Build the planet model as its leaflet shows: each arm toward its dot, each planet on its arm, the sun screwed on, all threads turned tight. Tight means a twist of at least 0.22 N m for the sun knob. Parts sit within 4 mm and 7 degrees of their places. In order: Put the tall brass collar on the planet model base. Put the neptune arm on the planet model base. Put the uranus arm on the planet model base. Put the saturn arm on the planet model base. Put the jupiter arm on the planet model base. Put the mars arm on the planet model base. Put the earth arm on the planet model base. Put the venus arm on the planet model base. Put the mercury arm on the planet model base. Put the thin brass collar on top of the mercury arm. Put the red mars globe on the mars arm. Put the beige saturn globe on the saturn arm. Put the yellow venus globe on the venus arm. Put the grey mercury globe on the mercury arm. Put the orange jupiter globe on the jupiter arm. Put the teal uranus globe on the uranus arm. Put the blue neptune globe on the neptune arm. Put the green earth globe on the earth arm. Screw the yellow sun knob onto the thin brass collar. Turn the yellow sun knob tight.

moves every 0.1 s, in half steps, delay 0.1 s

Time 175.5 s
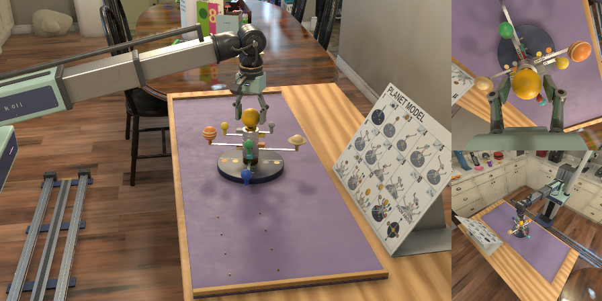C528 R514663606500600500406500534062e490611602

R500500500500356500500
R500500500500356500500
R500500500500358500500
R500500500500358500500
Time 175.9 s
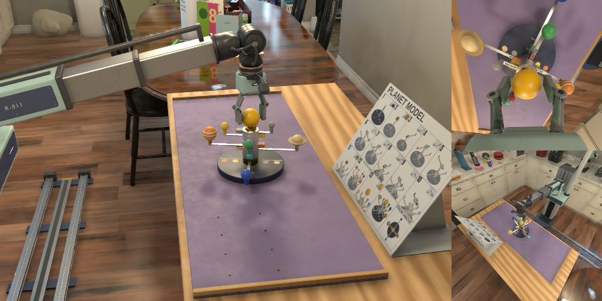C528 R514663606500600500412500453062e490611602

R500500500502356501500
R500500500502356501500
R500500500500356500500
R500500500500356500500
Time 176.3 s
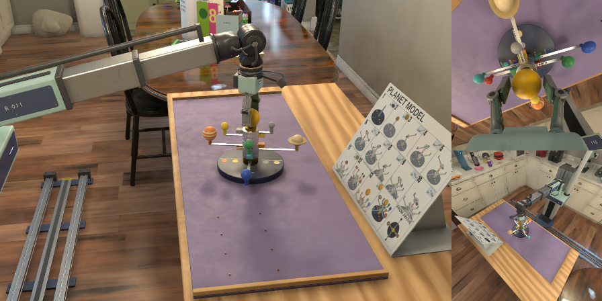C528 R514663606500600500475500403062e490611602

R500500500500356500500
R500500500500356500500
R502500501500356500500
R500500500500356500500
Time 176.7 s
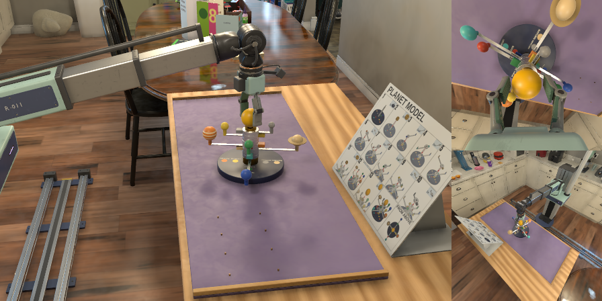C528 R514663606500600500555500416062e490611602

R500500500500356500500
R500500500500358500500
R500500500500358500500
R500500500500356500500
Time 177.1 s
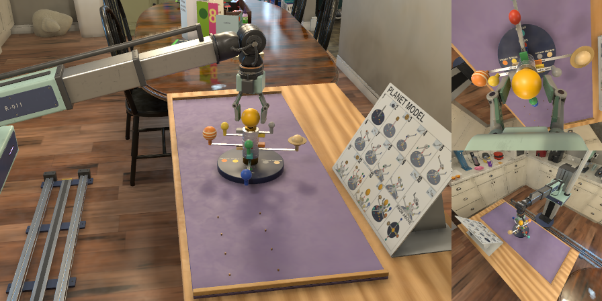C528 R514663606500600500599500484062e490611602

R500500500500356500500
R500500500500356500500
R500500500500356500500
R500500500500356500500
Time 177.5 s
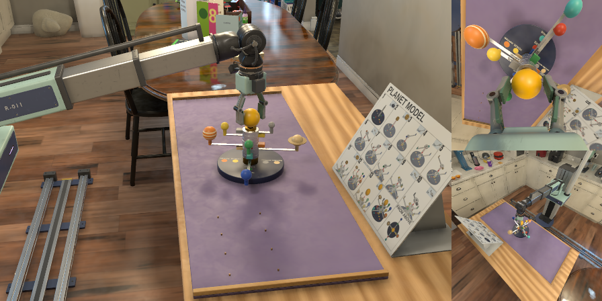C528 R514663606500600500578500562062e490611602

R500500500500356500500
R500500500500382500500
R500500500500426500500
hold
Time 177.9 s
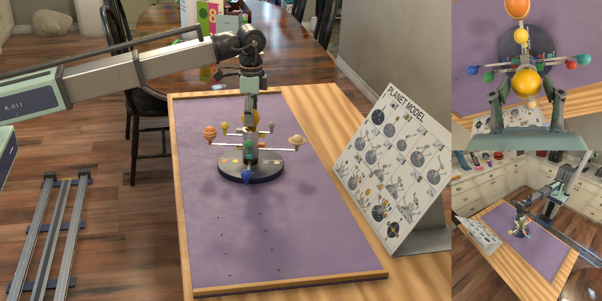C528 R514663606500600500513500599062e490611602

hold
R500500500500498500460
R500500500500500500460
R500500500500500500460
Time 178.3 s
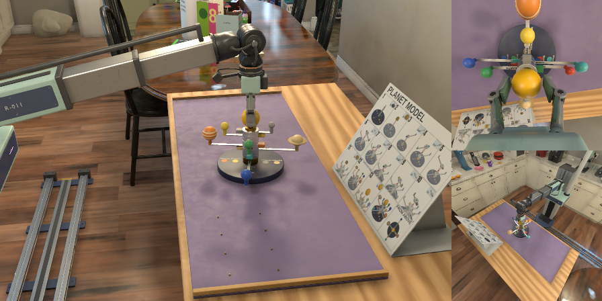C528 R514663606500600500505500600055e490611602

R500502500500500500490
R500502500502524501490
R500502500500570500490
R500502500500612500500
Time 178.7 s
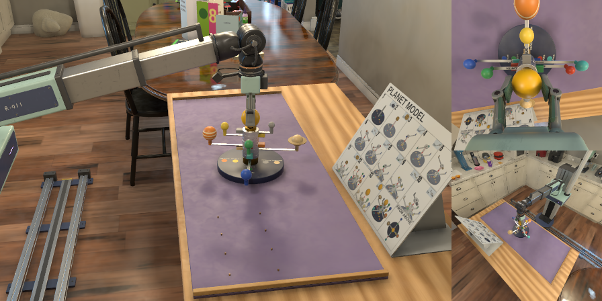C528 R514663606500600500511500599051e490611602

R500502500500634500500
R500502500500640500500
R500502500500642500500
R500502500500644500500
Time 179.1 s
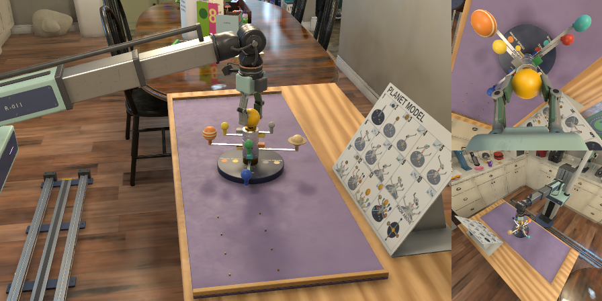C528 R514663606500600500576500565051e490611602

R500502500500644500500
R502502501500644500500
R502502501500644500500
R502502501500644500500
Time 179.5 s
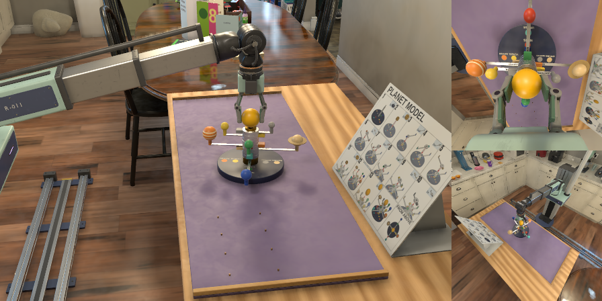C528 R514663606500600500599500488051e490611602

R502502501500644500500
R502502501498644499500
R502502501498644499500
R502502501498644499500
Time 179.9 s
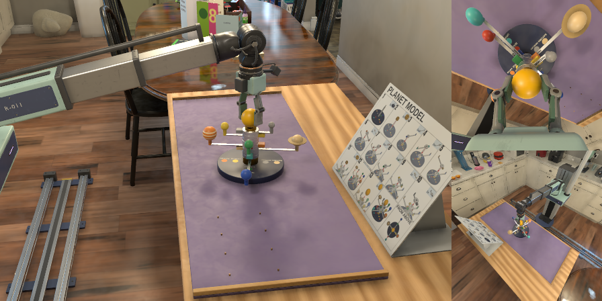C528 R514663606500600500558500418051e490611602

R503502499498644499500
R503502499498644499500
R503502499497644501500
R503502499497644501500
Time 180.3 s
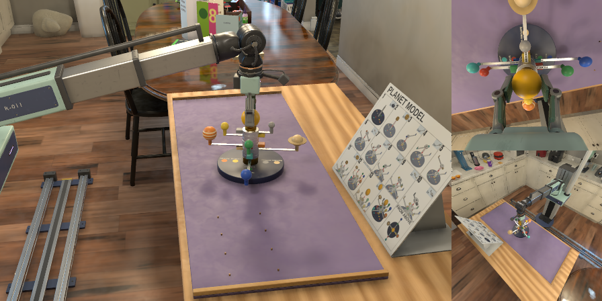C528 R514663606500600500478500402051e490611602

R503502499497644501500
R501502498497644501500
R501502498497644501500
R501502498499644502500
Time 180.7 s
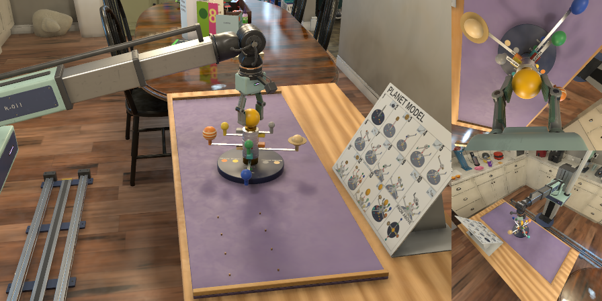C528 R514663606500600500413500450051e490611602

R501502498499644502500
R501502498499644502500
R500502500499644502500
R500502500499644502500
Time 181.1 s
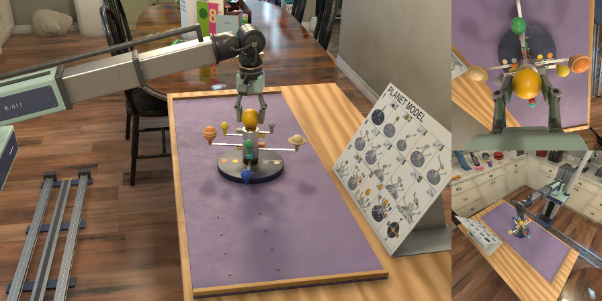C528 R514663606500600500405500531051e490611602

R500502500499644502500
R500502500499618502500
R500502500499574502500
R500502500500534500500
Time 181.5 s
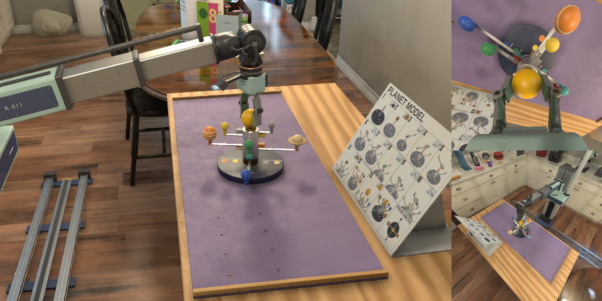C528 R514663606500600500453500588051e490611602

hold
hold
hold
R500502500502498501511
hold
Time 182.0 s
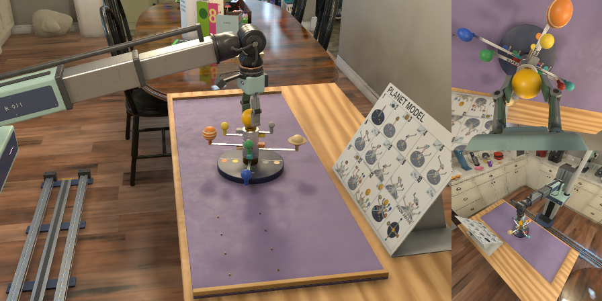C528 R514663606500600499461500592051e490611602

hold
R500500500500500500500
R500498500500492500500
R500500500500454500500
